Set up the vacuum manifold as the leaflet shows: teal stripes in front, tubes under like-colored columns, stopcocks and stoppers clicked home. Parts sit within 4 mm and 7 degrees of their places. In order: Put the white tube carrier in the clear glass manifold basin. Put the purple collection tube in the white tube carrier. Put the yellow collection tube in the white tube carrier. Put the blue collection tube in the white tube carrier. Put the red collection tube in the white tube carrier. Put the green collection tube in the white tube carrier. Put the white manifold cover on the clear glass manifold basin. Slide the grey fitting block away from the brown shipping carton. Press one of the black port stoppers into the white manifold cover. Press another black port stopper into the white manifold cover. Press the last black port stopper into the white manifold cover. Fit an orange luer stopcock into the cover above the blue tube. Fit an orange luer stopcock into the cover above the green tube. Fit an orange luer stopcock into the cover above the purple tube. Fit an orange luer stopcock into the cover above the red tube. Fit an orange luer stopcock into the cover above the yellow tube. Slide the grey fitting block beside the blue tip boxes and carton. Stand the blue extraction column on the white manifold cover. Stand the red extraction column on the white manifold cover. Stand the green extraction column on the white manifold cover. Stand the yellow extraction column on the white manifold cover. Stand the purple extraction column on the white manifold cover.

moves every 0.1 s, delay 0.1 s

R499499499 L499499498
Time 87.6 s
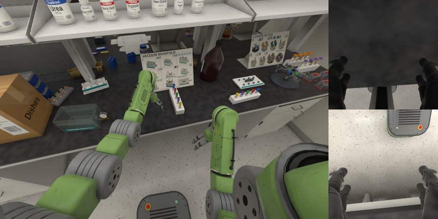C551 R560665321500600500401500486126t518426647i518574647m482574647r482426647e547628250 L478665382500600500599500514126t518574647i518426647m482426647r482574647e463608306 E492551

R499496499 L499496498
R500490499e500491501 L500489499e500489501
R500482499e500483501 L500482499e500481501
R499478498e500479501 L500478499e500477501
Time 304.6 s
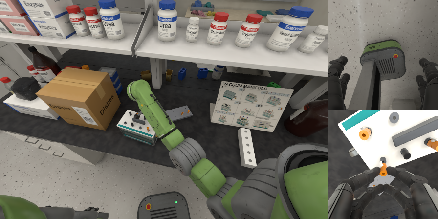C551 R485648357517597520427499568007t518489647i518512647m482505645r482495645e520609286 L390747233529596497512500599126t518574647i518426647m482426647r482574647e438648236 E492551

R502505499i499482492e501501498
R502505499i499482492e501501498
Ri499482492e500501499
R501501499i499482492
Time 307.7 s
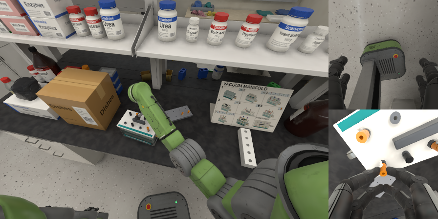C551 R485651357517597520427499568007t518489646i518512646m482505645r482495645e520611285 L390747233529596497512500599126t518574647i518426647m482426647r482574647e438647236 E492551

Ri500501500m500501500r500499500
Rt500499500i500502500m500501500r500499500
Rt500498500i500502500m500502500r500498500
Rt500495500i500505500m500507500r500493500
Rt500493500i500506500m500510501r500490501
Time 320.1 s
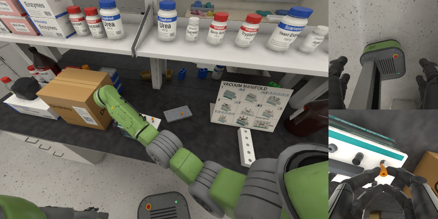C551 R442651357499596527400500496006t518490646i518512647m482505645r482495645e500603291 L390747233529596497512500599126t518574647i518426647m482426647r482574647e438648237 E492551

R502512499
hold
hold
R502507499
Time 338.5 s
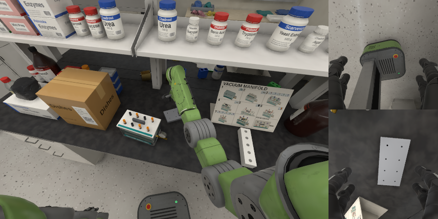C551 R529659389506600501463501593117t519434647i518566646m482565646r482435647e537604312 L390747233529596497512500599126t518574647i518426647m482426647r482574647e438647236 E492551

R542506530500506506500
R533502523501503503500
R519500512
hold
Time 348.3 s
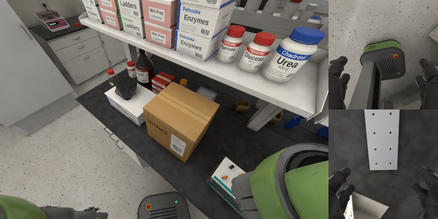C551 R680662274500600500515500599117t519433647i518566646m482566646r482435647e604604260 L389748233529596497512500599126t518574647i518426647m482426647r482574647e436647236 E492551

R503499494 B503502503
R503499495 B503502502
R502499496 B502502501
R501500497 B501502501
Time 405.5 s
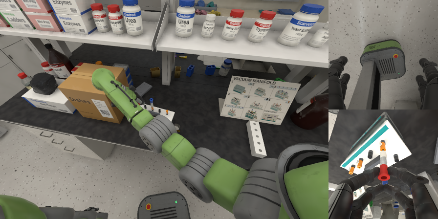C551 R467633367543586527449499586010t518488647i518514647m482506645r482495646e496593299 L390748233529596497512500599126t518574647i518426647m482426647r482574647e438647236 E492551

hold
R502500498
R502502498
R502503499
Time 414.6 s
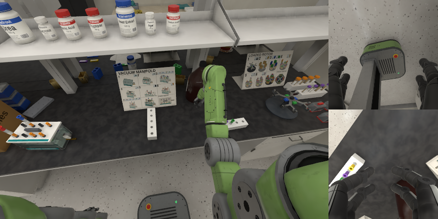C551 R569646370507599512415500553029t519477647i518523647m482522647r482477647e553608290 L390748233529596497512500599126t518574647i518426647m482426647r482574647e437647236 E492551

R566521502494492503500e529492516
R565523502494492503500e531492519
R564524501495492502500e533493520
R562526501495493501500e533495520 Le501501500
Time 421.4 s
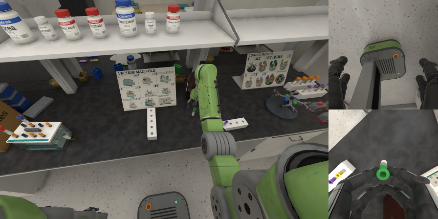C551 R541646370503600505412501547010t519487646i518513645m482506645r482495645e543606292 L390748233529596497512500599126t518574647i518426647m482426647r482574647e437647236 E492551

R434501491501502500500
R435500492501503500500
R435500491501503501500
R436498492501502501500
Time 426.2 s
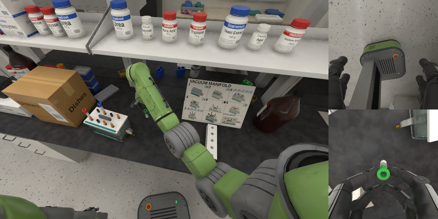C551 R471638360504600505416501555010t519488646i518514646m482506645r482495645e510598299 L390748233529596497512500599126t518574647i518426647m482426647r482574647e437647236 E492551

R436486483498505502500
R437487483498505502500
R438488483498505502500
R446492484499504503500
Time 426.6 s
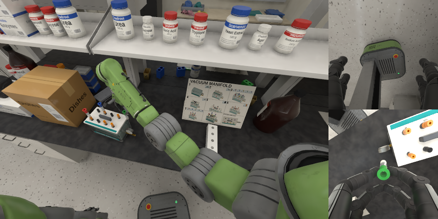C551 R444633354504600500421503561010t519488646i518514646m482506645r482495645e493588301 L390748233529596497512500599126t518574647i518426647m482426647r482574647e438647236 E492551

R458496487
R477499492500501502500
hold
R502499499
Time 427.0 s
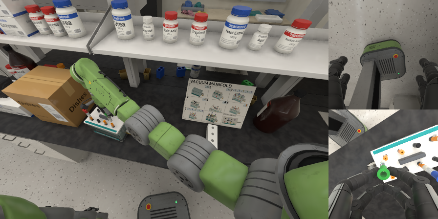C551 R429632349503600499422503563010t519488646i518514646m482506645r482495645e486582301 L391748233529596497512500599126t518574647i518426647m482426647r482574647e438647236 E492551

hold
hold
hold
hold
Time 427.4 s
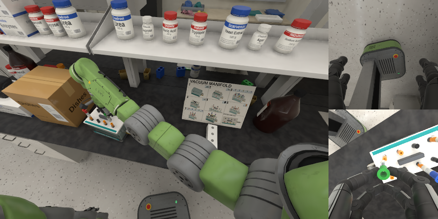C551 R428631350502600499422502563010t519488646i518514646m482506645r482495645e486583301 L390748233529596497512500599126t518574647i518426647m482426647r482574647e438647236 E492551

R501500498
hold
hold
hold
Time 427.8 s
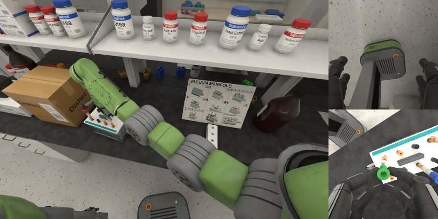C551 R428632349502600499422502563010t519488646i518514646m482506645r482495645e486583301 L390748233529596497512500599126t518574647i518426647m482426647r482574647e438647236 E492551

R502502499500500501500
R502506499
R502508499501500502500
R501506500
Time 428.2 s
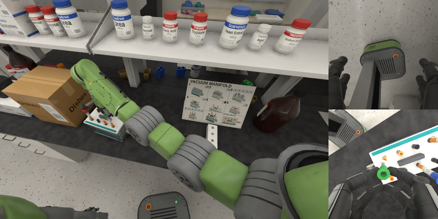C551 R428634349501600499422501563010t519488646i518514646m482506645r482495645e487586301 L390748233529596497512500599126t518574647i518426647m482426647r482574647e438647236 E492551

R502504499
hold
hold
hold
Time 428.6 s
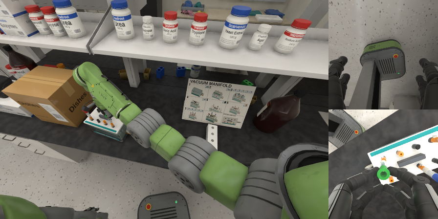C551 R428635350500600500422500563010t519488646i518514646m482506645r482495645e487587301 L390748233529596497512500599126t518574647i518426647m482426647r482574647e438647236 E492551

hold
R501499499
R500500499
R501502498
R502503498
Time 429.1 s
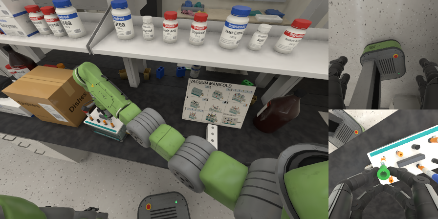C551 R428636350500600500422500563010t519488646i518514646m482506645r482495645e487587301 L390748233529596497512500599126t518574647i518426647m482426647r482574647e438647236 E492551

R502503499
R501503499
R502505499
R502506498
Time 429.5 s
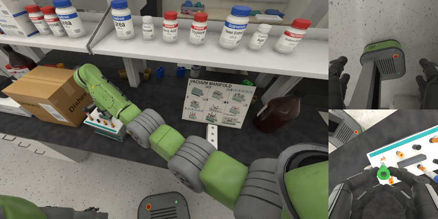C551 R428638350500600500422500563010t519488646i518514646m482506645r482495645e487588301 L390748233529596497512500599126t518574647i518426647m482426647r482574647e438647236 E492551

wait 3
Rt500508497i500489496m500490495r500510495
Rt500503499i500496499m500496499r500504499
Rt500499500i500501500m500501500r500499500
Rt500499500i500501500m500501500r500499500
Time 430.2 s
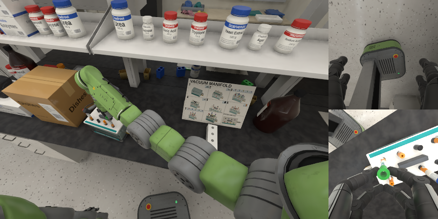C551 R428639350500600500422500563013t519486646i518515646m482507646r482493646e487589301 L390748233529596497512500599126t518574647i518426647m482426647r482574647e438647236 E492551

Rt500498500i500502500m500502500r500498500
Rt500498500i500502500m500502500r500498500
Rt500494500i500506500m500507500r500493500
Rt500492500i500507500m500513500r500487500
Rt500495500i500505500r500488500
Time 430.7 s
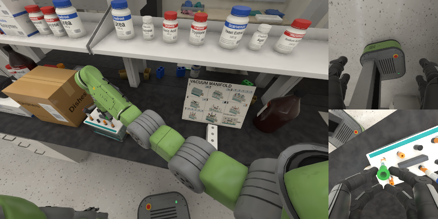C551 R428639350500600500422500563024t519480646i518521646m482514646r482486646e487589301 L390748233529596497512500599126t518574647i518426647m482426647r482574647e438647236 E492551

Rm500509501r500491501
Rt500499501
hold
Rr500499500
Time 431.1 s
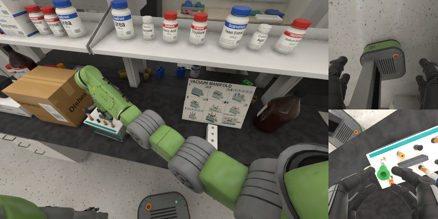C551 R428639350500600500422500563029t519477647i518523646m482522647r482478647e487589301 L390748233529596497512500599126t518574647i518426647m482426647r482574647e438647236 E492551

R502497499
R502495499
R502489499
R502485499
R502479499
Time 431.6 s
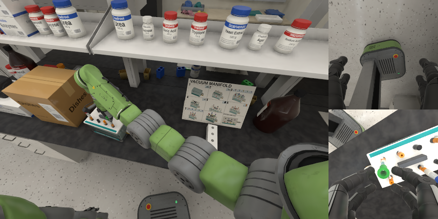C551 R428636350500600500422500563029t519477647i518523646m482522647r482477647e487587301 L390748233529596497512500599126t518574647i518426647m482426647r482574647e438647236 E492551

R502478498e499484501
R502485498e499487500
hold
hold
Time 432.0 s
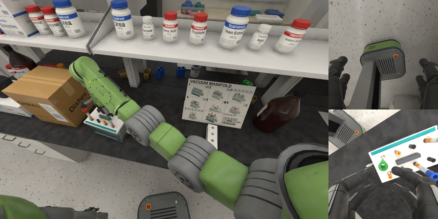C551 R428629350500600500422500563029t519477647i518523646m482522647r482477647e487583301 L390748233529596497512500599126t518574647i518426647m482426647r482574647e438647236 E492551

hold
E491503
E469510
E441519
E424525
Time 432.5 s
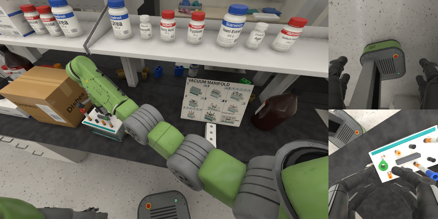C552 R421629345500600500419500558029t519477647i518523646m482522647r482477647e482582300 L390748226529596498506500600126t518574647i518426647m482426647r482574647e438647232 E488553

E429523
hold
hold
hold
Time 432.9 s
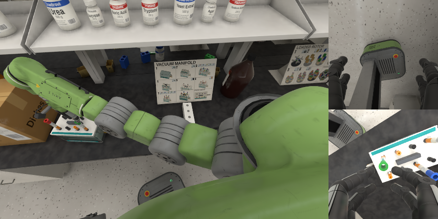C557 R394628322500600500406500534029t519477647i518523646m482522647r482477647e465581295 L396746199529596506480500598126t518574647i518426647m482426647r482574647e440646217 E473558

hold
hold
hold
hold
R515503510
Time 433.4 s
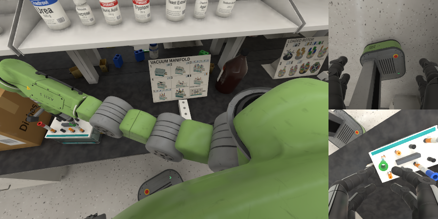C557 R392628320500600500406500533029t519477647i518523646m482522647r482477647e464581294 L396746197529596507478500598126t518574647i518426647m482426647r482574647e440645217 E472558

R529509521
R543514529
R552516531
R559517530
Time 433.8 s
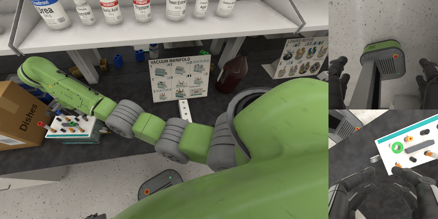C557 R407633331499600500406499533029t519477647i518523646m482522647r482477647e475592298 L396746197529596507478500598126t518574647i518426647m482426647r482574647e440645217 E472558

R561517529e542520506
R561517526e543514503
R562517524e543510500
R563516523e542511499
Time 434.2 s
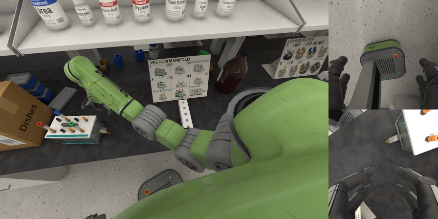C557 R432640342499600500406499533029t519477647i518523646m482522647r482477647e493600299 L396746197529596507478500598126t518574647i518426647m482426647r482574647e439645216 E472558

R564516522e540512497
R564516521
R565516519
R566515518
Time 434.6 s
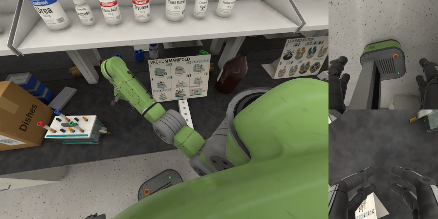C557 R461647351499600500406499533029t519477647i518523646m482522647r482477647e509606297 L396746197529596507478500598126t518574647i518426647m482426647r482574647e439645216 E472558

R566515516
R566514515
R566514514
R567514513e527505490
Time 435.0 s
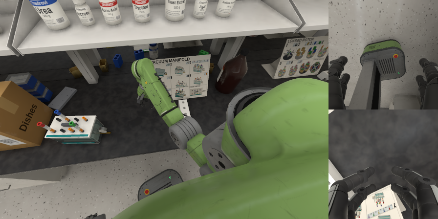C557 R484653357499600500406499533029t519477647i518523646m482522647r482477647e523611293 L396746197529596507478500598126t518574647i518426647m482426647r482574647e439645216 E472558

R567514511
R568513510500498499500
R568512509501495499500
R568512507502492499500
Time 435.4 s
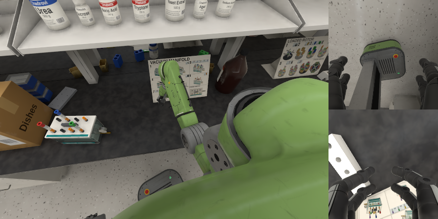C557 R511658361499600500405499530029t519477647i518523646m482522647r482477647e532613289 L396746197529596507478500598126t518574647i518426647m482426647r482574647e439645216 E472558

R568512506503489498500
R568511505503486498500
R568510503503484498500
R569510502504482499500
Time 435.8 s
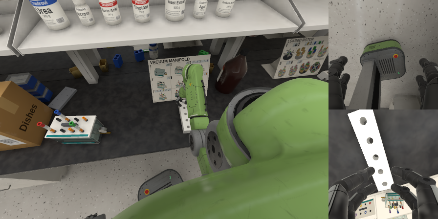C557 R539663364499600504401499512029t519477647i518523646m482522647r482477647e538615286 L396746197528596507478500598126t518574647i518426647m482426647r482574647e439645216 E472558

R569509501504481499500
R569508499504480499500
R569507498504479499500
R570507496505478500500
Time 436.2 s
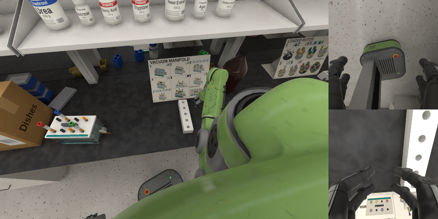C557 R570667363496599510402498479029t519477647i518523646m482522647r482477647e544615286 L396746197528596507478500598126t518574647i518426647m482426647r482574647e439645216 E472558

R570506495505477500500e522493509
R569505494505476500500
R569503493505475501500
R569502490505475501500
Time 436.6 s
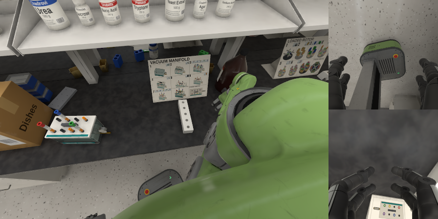C557 R595669361491599513413498451029t519477647i518523646m482522647r482477647e555612291 L396746197528596507478500598126t518574647i518426647m482426647r482574647e439645216 E472558

R570501488505476502500
R570499487504476502500
R569497485504476502500
R567494483503479502500e553482514 Le501500500
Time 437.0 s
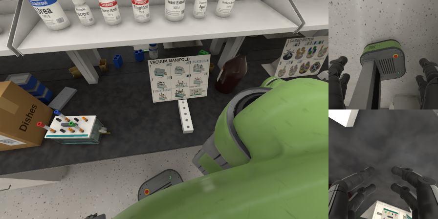C557 R622669356481597514435498424029t519477647i518523646m482522647r482477647e575605298 L395746197528596507478500598126t518574647i518426647m482426647r482574647e438645216 E472558

R564492482502483501500e552486510 Le502500500
R555490483502490500500e543486506
R542490485e532490502 Le502502501
R524493490
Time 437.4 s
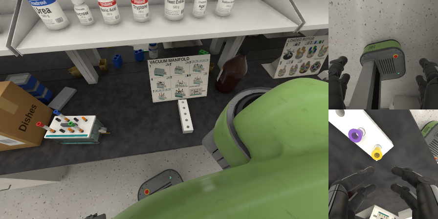C557 R646665349477596513447499415029t519477647i518523646m482522647r482477647e593598301 L395745197528596507478500598126t518574647i518426647m482426647r482574647e438646216 E472558

R508495496
hold
hold
hold
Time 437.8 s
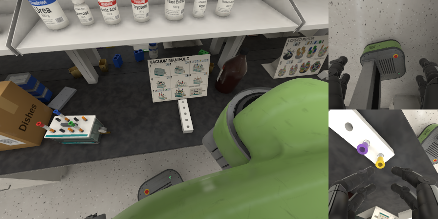C557 R647665348478597513447500415029t519477647i518523646m482522647r482477647e595598301 L395745197528596507478500598126t518574647i518426647m482426647r482574647e438645217 E472558

hold
hold
R499499500
R498499500
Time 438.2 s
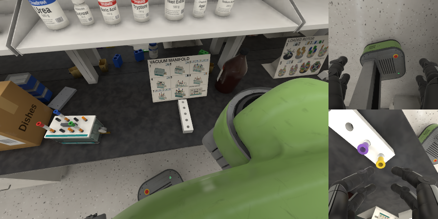C557 R647665349478597513447500415029t519477647i518523646m482522647r482477647e595598301 L395745197528596507478500598126t518574647i518426647m482426647r482574647e438645216 E472558

hold
hold
hold
R500503502
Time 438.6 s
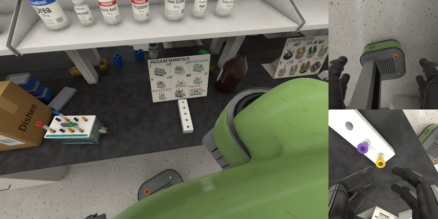C557 R647665349478597513447500415029t519477647i518523646m482522647r482477647e595598301 L395745197528596507478500598126t518574647i518426647m482426647r482574647e439645216 E472558

R500508504
R500511503
R499513501
R499514500
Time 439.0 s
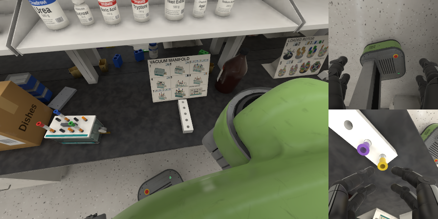C557 R647669350477597513447499415029t519477647i518523646m482522647r482477647e595599302 L395745197528596507478500598126t518574647i518426647m482426647r482574647e438645216 E472558

R499515499t500504499i500498500m500497500r500503500
R499512499t500506499i500496500m500495500r500505500
R500508499t500506500m500495500r500505500
Rt500504500i500496500m500495500r500505500
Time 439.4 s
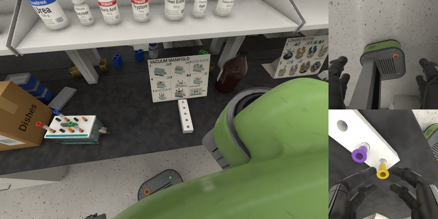C557 R647675350477597513447499415021t519483646i518520646m482518647r482481647e596601302 L395745197528596507478500598126t518574647i518426647m482426647r482574647e438645216 E472558

R499500499t500504500i500496500m500495500r500505500
Rt500505500i500496500m500495500r500505500
Rt500505500i500496500m500495500r500505500
Rt500505500i500496500m500495500r500505500
